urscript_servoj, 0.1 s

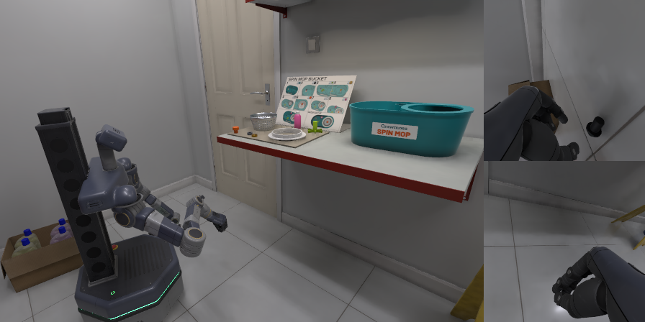R joints 38 69 -96 107 31 -84 94, 499 -110 354, 5 13 -99, 94 -35 0, 0, tips 15 41 124, 24 50 126, 7 50 125, -10 41 61, -22 40 55. L joints 71 45 -130 51 55 -96 111, 136 414 69, -70 -32 -64, 42 -91 0, 19, tips 15 -23 124, 15 -70 125, 7 -44 74, -10 -40 66, -21 -39 59. Torso joints 33. Base. Camera 146 -1275 1203, 38 86 -35, 90 -42 -6
servoj([0.6682, 1.2027, -1.6786, 1.8634, 0.5345, -1.4628, 1.6468]) # right
rq_move(255) # right
set_thumb([0.015, 0.041, 0.124]) # right
set_index([0.024, 0.050, 0.126]) # right
set_middle([0.007, 0.050, 0.125]) # right
set_ring([-0.010, 0.041, 0.061]) # right
set_little([-0.022, 0.040, 0.055]) # right
servoj([1.2404, 0.7782, -2.2625, 0.8829, 0.9647, -1.6709, 1.9373]) # left
rq_move(205) # left
set_thumb([0.015, -0.023, 0.124]) # left
set_index([0.015, -0.070, 0.125]) # left
set_middle([0.007, -0.044, 0.074]) # left
set_ring([-0.010, -0.040, 0.066]) # left
set_little([-0.021, -0.039, 0.059]) # left
set_torso([0.033])
set_base([0.000, 0.000, 0.0000])

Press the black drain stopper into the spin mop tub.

set_thumb([0.016, 0.044, 0.123]) # right
set_index([0.023, 0.048, 0.125]) # right
set_middle([0.007, 0.049, 0.124]) # right
set_little([-0.021, 0.040, 0.055]) # right
servoj([1.2071, 0.7544, -2.2366, 0.8131, 0.9753, -1.6638, 1.9114]) # left
set_ring([-0.011, -0.040, 0.066]) # left
